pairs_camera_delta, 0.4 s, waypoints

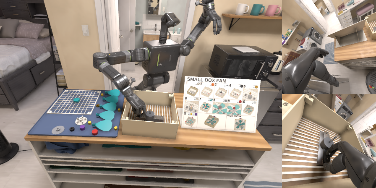R -16 119 920, -3 84 55, 88 28 -38, 29, tips 15 25 124, 24 69 125, 6 69 126, -10 41 66, -22 39 60. L 494 -455 1087, -3 84 55, -39 -51 76, 96, tips 15 12 123, 21 -106 124, 4 -106 125, -13 -107 122, -28 -104 102. Base. Camera 640, 3 -84 -55

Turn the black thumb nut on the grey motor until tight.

R: rotation rx=+0.2 ry=-5.5 rz=-4.2 grip=-1 thumb thumb_x=+0 thumb_y=+0 thumb_z=+0 index index_x=+1 index_y=+0 index_z=+0 middle middle_x=+0 middle_y=+0 middle_z=+0 ring ring_x=+0 ring_y=+0 ring_z=+0 little little_x=+0 little_y=+0 little_z=+0 | L: position x=+0 y=+0 z=+0 rotation rx=-0.1 ry=-0.1 rz=+0.0 | base forward=+0 left=+0 turn_left=+0.0
